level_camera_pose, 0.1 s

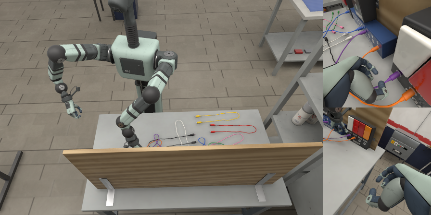R -546 1094 749, 43 90 1, 3 0 -100, 10, tips 14 24 91, 15 55 92, 5 37 63, -9 34 56. L -174 1177 465, -30 78 -55, -95 -32 5, 11, tips 15 -23 90, 14 -56 92, 5 -37 62, -8 -34 57. Base. Camera 1247, -2 81 59, 100 3 0
R364773437543590501503500400010t500500500i500500500m500500500r500500500 L457794366470578445405468505011t500500500i500500500m500500500r500500500 B500500500

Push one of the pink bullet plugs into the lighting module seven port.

R364773437542591501503500400010t500499500m500500501 L464788374463579451407472524011i500501500r500500499
